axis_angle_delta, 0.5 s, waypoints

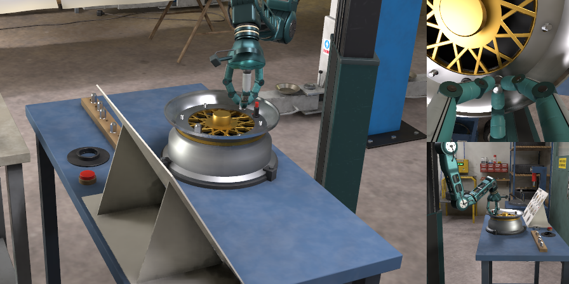R 205 353 133, -1 -1 -100, 8 -100 1, 10, tips 0 -13 152, 12 7 151, -11 6 152. Base. Camera 265 2001 813, 1 -90 -44, -100 -3 4

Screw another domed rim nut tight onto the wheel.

position: 0.0 0.0 1.0; rotation: 0.03 -0.01 1.00 12.1; gripper: 1.5; thumb: 0.0 -0.3 0.0; index: 0.3 0.2 0.1; middle: -0.3 0.2 0.0
base: 0.0 0.0 0.0
